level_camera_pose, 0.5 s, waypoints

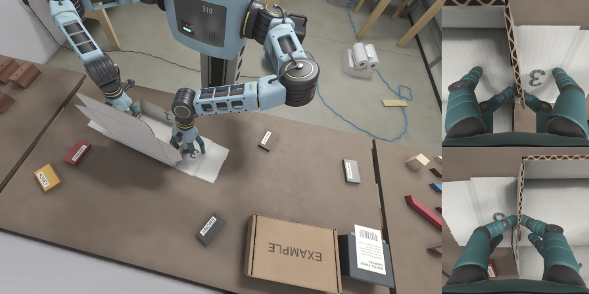R -321 647 436, -2 100 -5, 91 0 -42, 0, tips 18 -3 128, 19 11 130, -19 30 131, -19 -30 131. L -96 671 330, -9 99 -15, 91 2 -42, 110, tips 19 66 130, 19 -60 133, -19 -9 129, -19 5 128. Base. Camera 1489, 5 89 45, 100 -6 0
R420662359498600495591500458000t500500500i500500500m500500500r500500500 L476668333491599485591502458110t500500500i500500500m500500500r500500500 B500500500

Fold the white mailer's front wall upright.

R421668358500600500591500458000t502503502i500488496 L476668333503600505591499458112t500500501i500494499m500509497r500496499
